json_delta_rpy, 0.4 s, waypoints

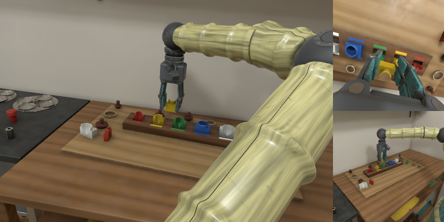R 792 -214 129, 0 -1 -100, 8 100 -1, 42. Base. Camera 15 -314 461, 90 13 -42, 18 -98 7

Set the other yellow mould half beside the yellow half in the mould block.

{"arm": {"position": {"x": -15.1, "y": 46.0, "z": -26.9}, "rotation": {"roll": 0.6, "pitch": 0.3, "yaw": 2.0}, "grip": 0.32}}
